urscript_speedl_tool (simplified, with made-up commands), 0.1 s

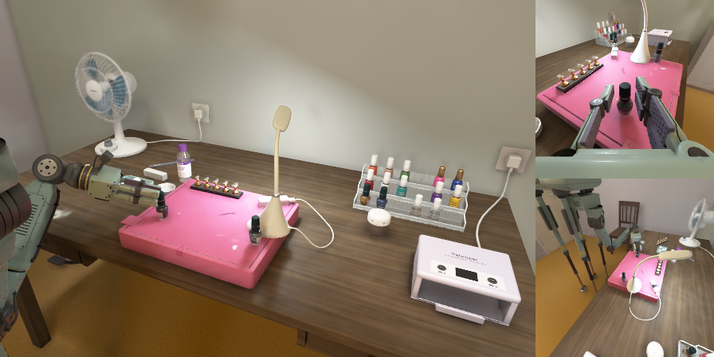R -296 465 816, 95 31 10, 10 0 -99, 34. Camera 593, 1 45 89, 100 -2 0

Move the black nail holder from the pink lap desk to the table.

speedl(in_tool([0.113, -0.021, -0.056, -0.01, -0.17, 0.09]), a=5)
rq_move(182)
